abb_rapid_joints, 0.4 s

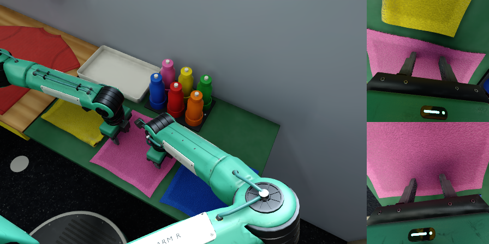R joints 102 44 -126 113 -91 61 -23, 512 -222 17, -1 2 -100, 100 -1 -1, 50. L joints 73 13 -89 95 73 -89 -8, 519 -46 16, 0 0 -100, 100 -1 0, 50. Torso joints 592. Base. Camera 224 -421 841, 47 21 -86, 46 -89 4
T_ROB_R: MoveAbsJ [102.5,43.9,-126.1,113.2,-91.4,60.6,-23.1], vmax, fine, tool0;
T_ROB_R: g_MoveTo 50.4;
T_ROB_L: MoveAbsJ [73.2,12.9,-88.7,95.3,73.4,-88.8,-7.9], vmax, fine, tool0;
T_ROB_L: g_MoveTo 50.3;
Set_torso [592.2];
Set_base [0.0,0.0,0.0];

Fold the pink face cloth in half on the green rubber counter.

T_ROB_R: MoveAbsJ [102.0,43.8,-126.2,112.9,-91.8,60.2,-23.1], vmax, fine, tool0;
T_ROB_R: g_MoveTo 49.4;
T_ROB_L: MoveAbsJ [73.0,12.7,-88.9,94.9,73.2,-88.6,-8.1], vmax, fine, tool0;
T_ROB_L: g_MoveTo 46.3;
Set_base [0.2,0.1,0.0];
